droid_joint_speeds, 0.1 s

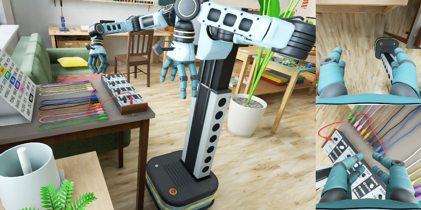R joints 50 62 -58 96 95 -71 69, 491 -239 149, 8 47 -88, 73 -63 -27, 16, tips 19 -16 131, 19 16 131, -19 17 131, -19 -17 131. L joints 90 88 -78 123 -83 101 -55, 368 362 291, 0 0 -100, 0 -100 0, 112, tips 19 66 131, 19 -66 131, -19 -66 131, -19 66 131. Torso joints 759. Base. Camera 699 867 525, -42 -79 -46, -90 43 8

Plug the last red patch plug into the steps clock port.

[0.24, -0.32, -0.35, -0.26, -0.81, -0.39, -0.24, 0.85, 0.000, 0.000, 0.000, 0.000, 0.000, 0.000, 0.000, 0.000, 0.000, 0.000, 0.000, 0.000, 0.00, 0.00, 0.00, 0.00, 0.00, 0.00, 0.00, 0.00, 0.000, 0.000, 0.000, 0.000, 0.000, 0.000, 0.000, 0.000, 0.000, 0.000, 0.000, 0.000, 0.000, 0.000, 0.000, 0.00]
